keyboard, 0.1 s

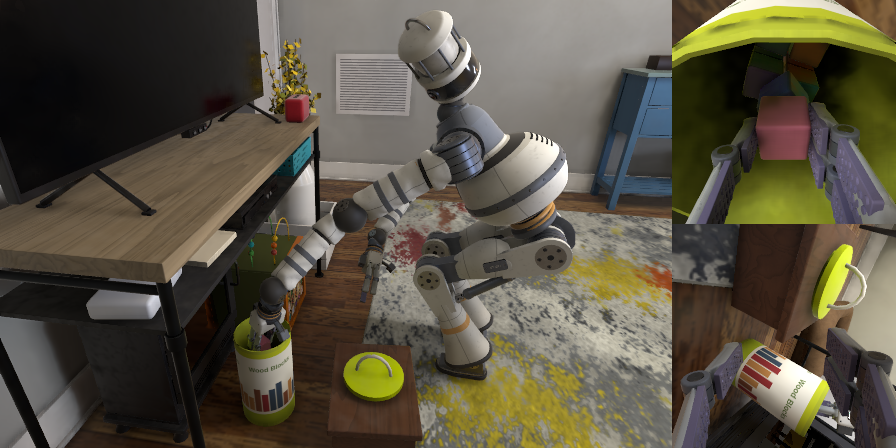R 101 803 1140, -21 48 -85, 21 -83 -52, 70. L -213 805 906, -24 94 25, -72 0 -70, 39. Camera 1046, 0 43 90, 100 0 0

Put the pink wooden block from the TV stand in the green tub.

L> z17
